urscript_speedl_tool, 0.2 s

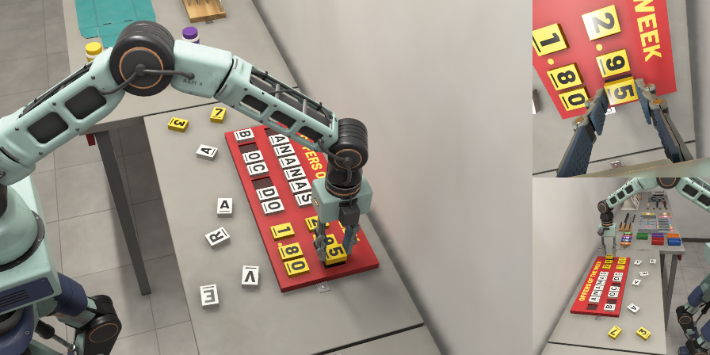R 139 946 688, 1 100 -1, 96 -1 28, 43. Base. Camera 1007, 0 73 68, 100 0 0

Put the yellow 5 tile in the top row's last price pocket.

speedl(in_tool([0.003, -0.001, 0.012, 0.00, 0.00, 0.00]), a=5)
rq_move(192)
set_base([0.000, 0.000, 0.00])
